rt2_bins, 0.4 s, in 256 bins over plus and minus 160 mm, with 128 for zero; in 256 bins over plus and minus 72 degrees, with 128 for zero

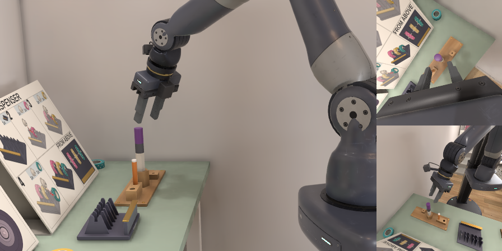R 409 -440 194, 24 -37 -90, -85 -53 0, 42. Camera 614 1040 523, -20 -95 -23, -98 21 -4

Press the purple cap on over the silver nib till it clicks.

0 116 148 143 128 128 128 158
